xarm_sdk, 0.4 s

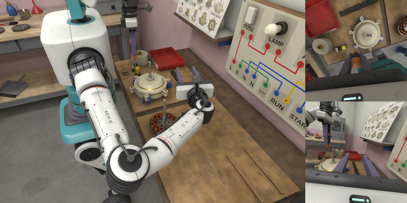R 425 -175 209, 28 96 -6, 96 -28 1, 55. L 276 81 210, 0 0 -100, -21 -98 0, 29. Base. Camera 68 -761 649, 25 70 -67, 94 -35 -2
right.set_servo_cartesian([425.2, -174.9, 209.5, 169.5, -86.6, 83.9])
right.set_gripper_position(362)
left.set_servo_cartesian([275.6, 80.6, 209.8, 180.0, 0.0, -12.2])
left.set_gripper_position(192)
base.move(0.0, 0.0, 0.0)

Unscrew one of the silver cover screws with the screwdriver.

right.set_servo_cartesian([425.2, -174.9, 208.9, 169.8, -86.6, 83.6])
left.set_servo_cartesian([276.7, 80.5, 209.8, 179.9, 0.0, -61.9])
left.set_gripper_position(0)
base.move(-0.1, 0.1, 0.0)
